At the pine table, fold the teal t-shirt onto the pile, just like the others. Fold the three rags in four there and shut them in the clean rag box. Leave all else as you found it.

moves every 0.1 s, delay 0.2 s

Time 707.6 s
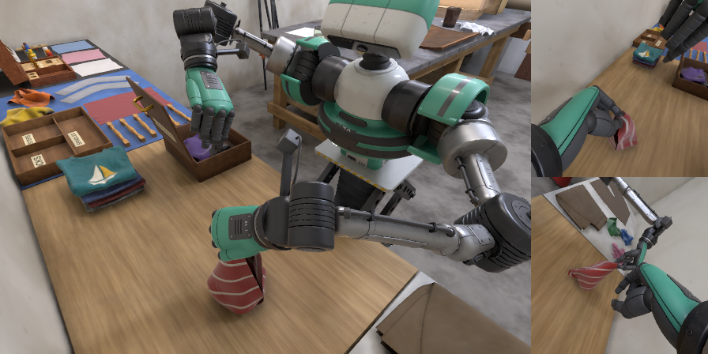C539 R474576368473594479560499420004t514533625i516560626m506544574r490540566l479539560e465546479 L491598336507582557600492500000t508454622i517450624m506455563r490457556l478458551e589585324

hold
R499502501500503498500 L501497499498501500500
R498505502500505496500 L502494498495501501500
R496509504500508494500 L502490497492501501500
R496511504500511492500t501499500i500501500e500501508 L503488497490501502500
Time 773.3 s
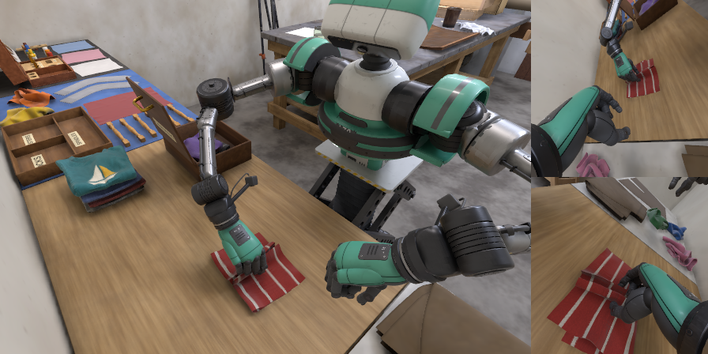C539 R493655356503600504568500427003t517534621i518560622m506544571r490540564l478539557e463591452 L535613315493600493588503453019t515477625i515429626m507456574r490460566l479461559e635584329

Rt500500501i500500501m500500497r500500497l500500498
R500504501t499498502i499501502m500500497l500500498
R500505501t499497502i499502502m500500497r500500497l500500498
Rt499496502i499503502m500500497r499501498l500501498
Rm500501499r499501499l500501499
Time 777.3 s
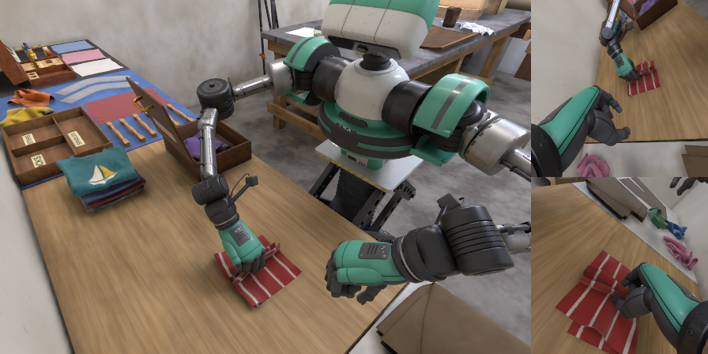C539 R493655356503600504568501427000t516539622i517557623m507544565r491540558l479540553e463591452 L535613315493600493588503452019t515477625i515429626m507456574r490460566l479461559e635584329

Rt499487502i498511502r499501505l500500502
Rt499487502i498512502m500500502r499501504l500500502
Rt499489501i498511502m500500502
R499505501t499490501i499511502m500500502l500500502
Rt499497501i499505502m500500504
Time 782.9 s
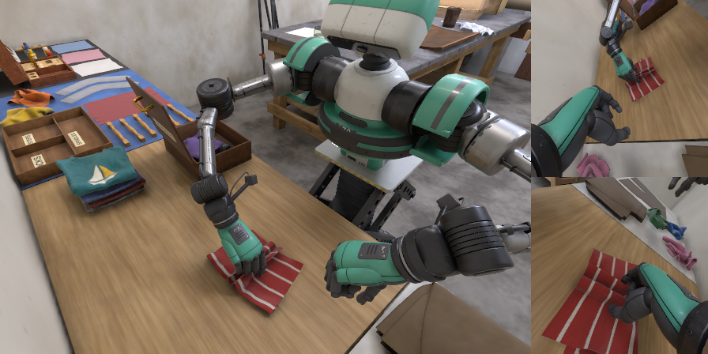C539 R493654356503600504568501427024t515522624i515577626m506544574r490541566l478539559e463591452 L535613315493600493588503452019t515477625i515429626m507456574r490460566l479461559e635584329

R501501501t500497500
Rt500495500i500505500
R500502500
Ri500502500
hold
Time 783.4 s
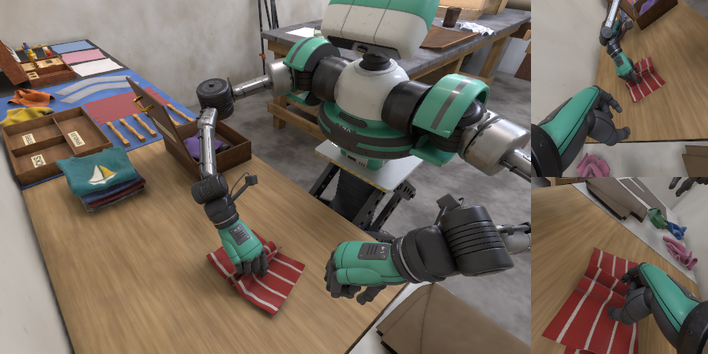C539 R493654356503600504568501427031t515517624i515582625m506544574r490541566l478539559e463591452 L535613315493600493588503452019t515477625i515429626m507456574r490460566l479461559e635584329

Rt500502500i500500501
Rt500507499i500494500m500500499r500500499l501500499
Rt501512499i501488500m500500497r500500497l501500497
Rt501513498i501485499
Rt500493500i500501500m500500501r500500501l500500501
Rt499489501
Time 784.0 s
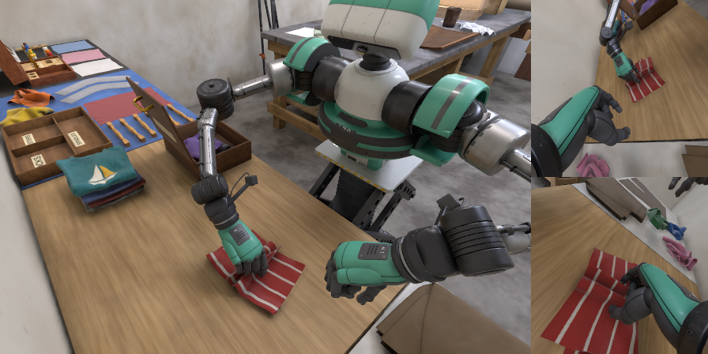C539 R493654356504600504568500427022t515523624i516576625m506544572r490541564l479539558e463591452 L535613315493600493588503452019t515477625i515429626m507456574r490460566l479461559e635584329

Ri499509500
Ri499508501l500500501
hold
Ri499505501
hold
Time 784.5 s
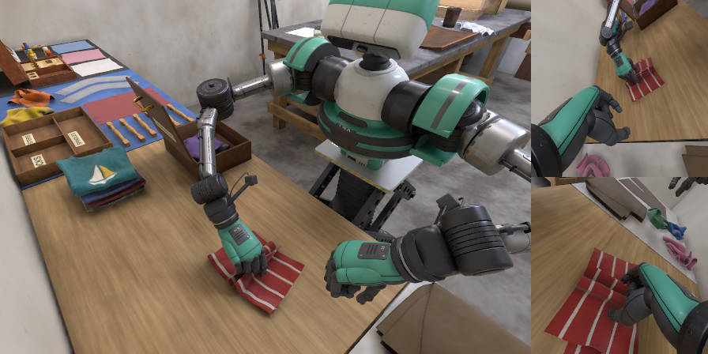C539 R493654356503600504568501427032t515515624i515579625m506544574r490541566l479539559e463591452 L535613315493600493588503452019t515477625i515429626m507456574r490460566l479461559e635584329

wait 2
Rt500497500i500507500
R500502500500499500500
Rt500497500i500507499
Rt501496500i501507499
R500501501t501495500i501507499
R500501501t501495500i501506500
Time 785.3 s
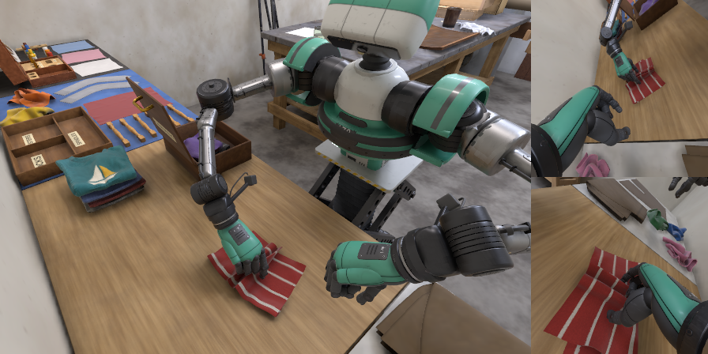C539 R493654356504600503569500427038t514512624i514585625m506544574r490541566l479539560e463592453 L535613315493600493588503452019t515477625i515429626m507456574r490460566l479461559e635584329

R500501500500500500500t500495500
R500502500
Rt500495500i500503500
Ri500502500
Rt500493500i500504500
hold
Rt499493500i499505500
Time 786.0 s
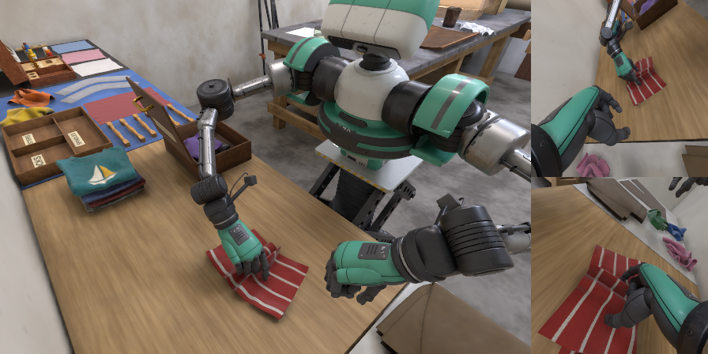C539 R493654356504600503569500427051t515503624i515594625m506544574r490541566l479539560e463592453 L535613315493600493588503452019t515477625i515429626m507456574r490460566l479461559e635584329

Rt499495499
Rt500494499i500504500
Rt500496499
R500502500t500496500i500504499
Rt500500501
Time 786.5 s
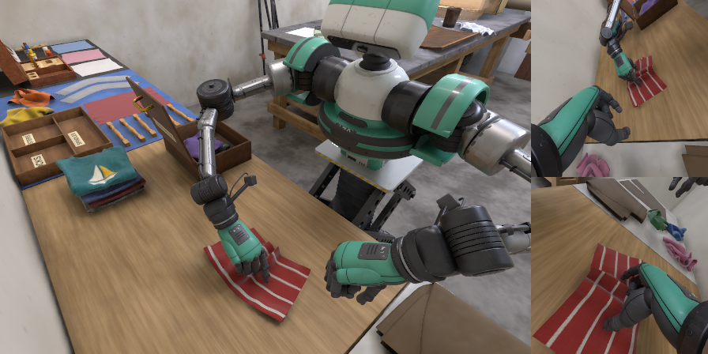C539 R493654356504600503569500427063t515494624i515599625m506544574r490541566l479539560e463592453 L535613315493600493588503452019t515477625i515429626m507456574r490460566l479461559e635584329

Rt501500500i500505498
hold
Ri501503499
Ri501501500
Ri501498501
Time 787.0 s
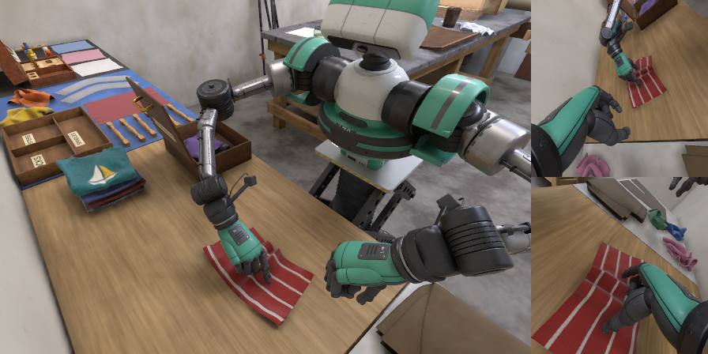C539 R493655356504600503569500427069t515490623i515605623m506544574r490541566l479539560e463592453 L535613315493600493588503452019t515477625i515429626m507456574r490460566l479461559e635584329

R501502501i500495502
Rt501501501i500494502
R500502501t501502501i500493502
Rt501502500i501492502
Rt501502500i501492502
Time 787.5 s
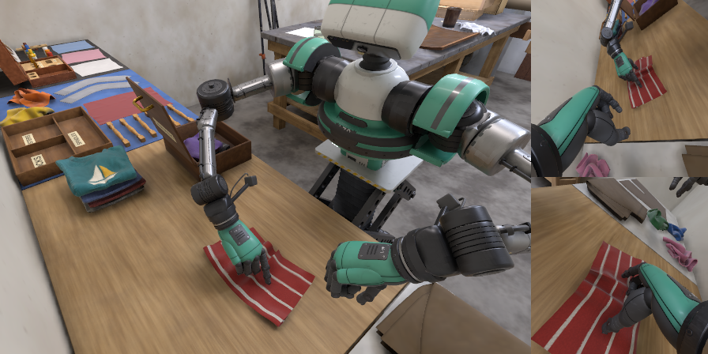C539 R493655356504600503569500427069t515490624i515604624m506544574r490541566l479539560e463592453 L535613315493600493588503452019t515477625i515429626m507456574r490460566l479461559e635584329

Ri501492502
R499502501i500492502
R499502501501500500500t500503500i500491502
Rt500504501i500491502
Rt500500501
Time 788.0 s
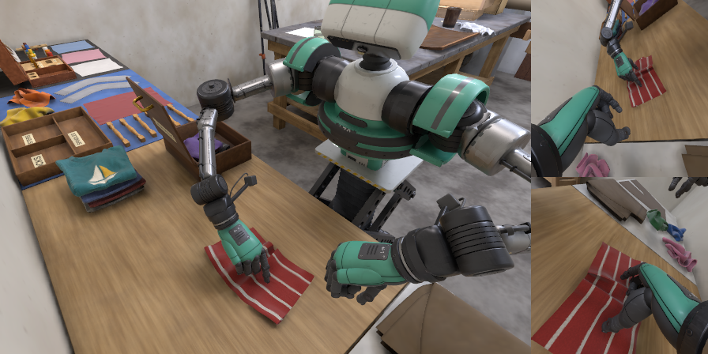C539 R493654356504600503569499427065t516492624i515599626m506544574r490541566l479539560e463592453 L535613315493600493588503452019t515477625i515429626m507456574r490460566l479461559e635584329

Rt499498500i500493501
Rt499497500
R499502501i500494501
hold
hold
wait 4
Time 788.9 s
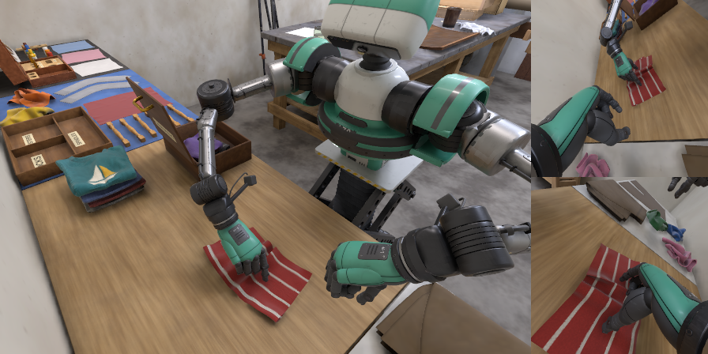C539 R493654356505600503569499427063t515491624i515594627m506544574r490541566l479539560e463592453 L535613315493600493588503452019t515477625i515429626m507456574r490460566l479461559e635584329

hold
hold
hold
Ri501496501
hold
hold
R500502501i500497500
Ri500498500
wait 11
Ri500497501
Ri501497501
hold
hold
Ri500498500
Ri500499500
hold
Rt500499500i501500500
Rt500498499i500502499
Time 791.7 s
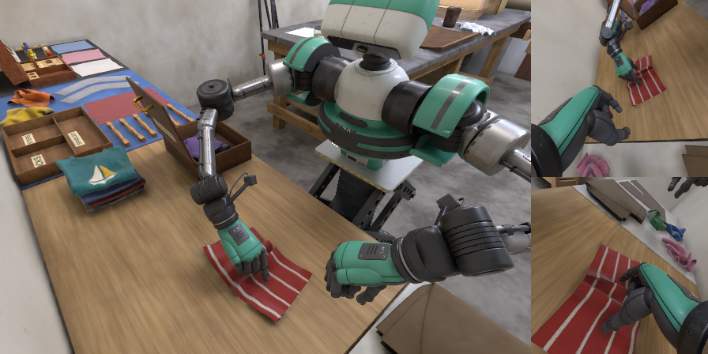C539 R493654356505600503569499427063t515491624i515594627m506544574r490541566l479539560e463592453 L535613315493600493588503452019t515477625i515429626m507456574r490460566l479461559e635584329

Ri501502499
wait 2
R500502500
Ri500499501
hold
Ri500498501
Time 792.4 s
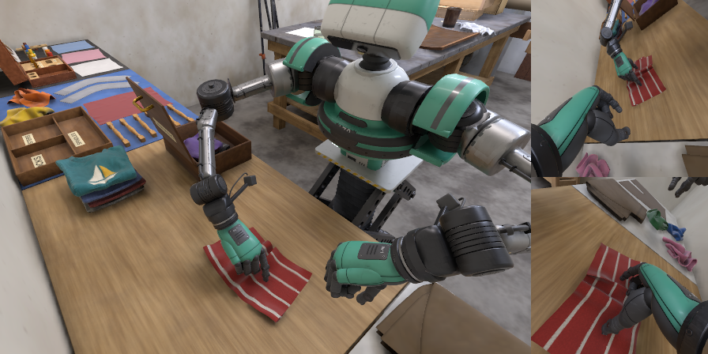C539 R493654356504600503569499427066t515489623i516596626m506544574r490541566l479539560e463592453 L535613315493600493588503452019t515477625i515429626m507456574r490460566l479461559e635584329

hold
Ri500499500
R500502501
Ri500501500
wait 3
Ri500501499
Ri500502499
hold
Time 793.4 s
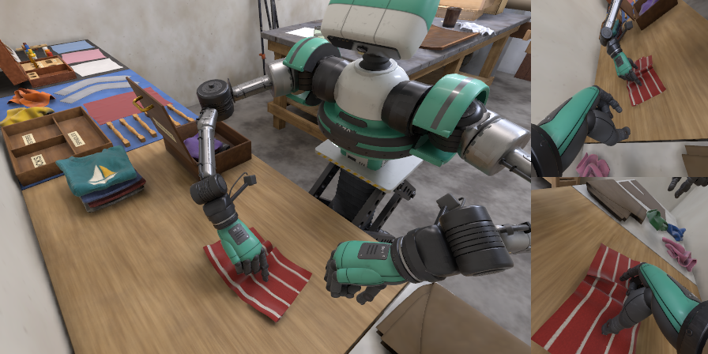C539 R493654356505600503569499427066t515489623i516595626m506544574r490541566l479539560e463592453 L535613315493600493588503452019t515477625i515429626m507456574r490460566l479461559e635584329

hold
hold
Ri500500501
Ri500499500
Ri500499500
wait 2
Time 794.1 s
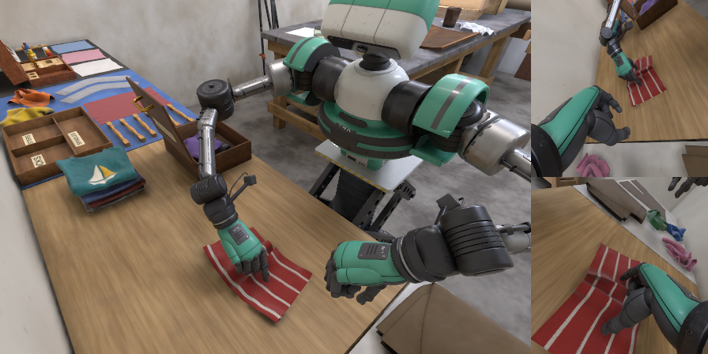C539 R493654356504600503569499427066t515489623i515597626m506544574r490541566l479539560e463592453 L535613315493600493588503452019t515477625i515429626m507456574r490460566l479461559e635584329

hold
hold
Ri500498500
R500502500i500498501
hold
Ri500498501
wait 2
Ri501500500
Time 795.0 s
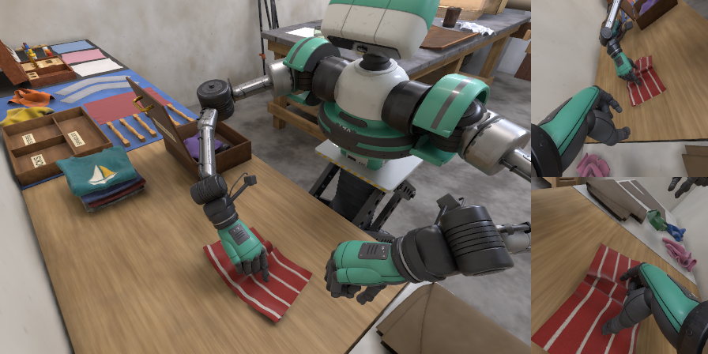C539 R493654356505600503569499427066t515489623i515596627m506544574r490541566l479539560e463592453 L535613315493600493588503452019t515477625i515429626m507456574r490460566l479461559e635584329

Ri500501499
R500502501i500502499
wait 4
Ri500499500
R500502500i501499500
hold
Ri501498501
Ri500497501
hold
Ri500497501
Ri500496501
hold
Rt500502501i500495501
Rt500499500i501498500
hold
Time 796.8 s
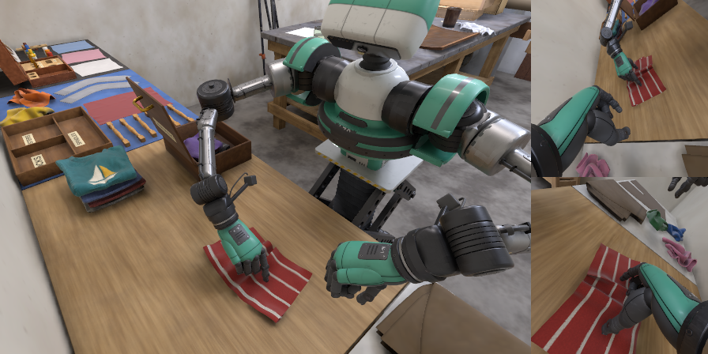C539 R493654356505600503569499427066t515489623i515596626m506544574r490541566l479539560e463592453 L535613315493600493588503452019t515477625i515429626m507456574r490460566l479461559e635584329

R499502501i501499500
hold
hold
Ri500497501
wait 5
Ri500498500
hold
hold
hold
hold
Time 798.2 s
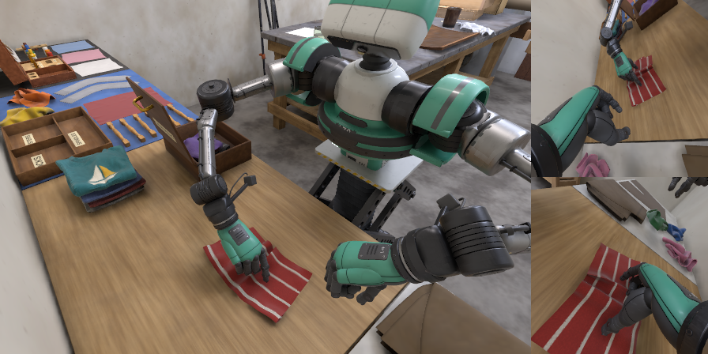C539 R493654356505600503569499427067t515488623i515596626m506544574r490541566l479539560e463592453 L535613315493600493588503452019t515477625i515429626m507456574r490460566l479461559e635584329

R500502500
hold
hold
Ri500497501
Ri501497501
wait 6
Ri500498500
hold
hold
hold
hold
Ri500497501
hold
hold
hold
R499502501
hold
hold
Ri500498500
hold
hold
R500501501
hold
Ri500497501
R499502500
hold
R500502501
hold
hold
